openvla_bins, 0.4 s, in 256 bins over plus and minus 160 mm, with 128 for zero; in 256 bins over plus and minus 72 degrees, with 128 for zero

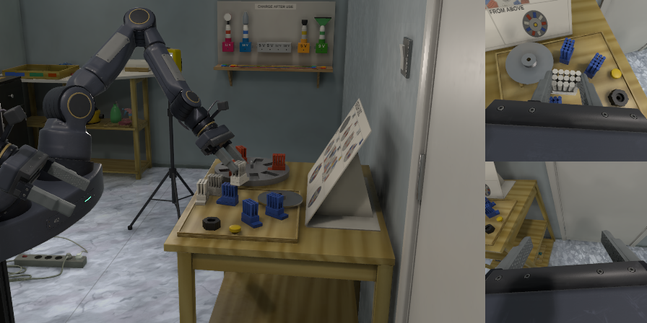R -294 59 953, 86 46 21, 7 30 -95, 110. L -13 11 1487, 65 74 -13, -47 26 -84, 40. Base. Camera 591, 0 -95 -30

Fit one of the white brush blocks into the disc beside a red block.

128 128 128 128 128 128 255 143 99 194 128 108 121 71 128 128 128
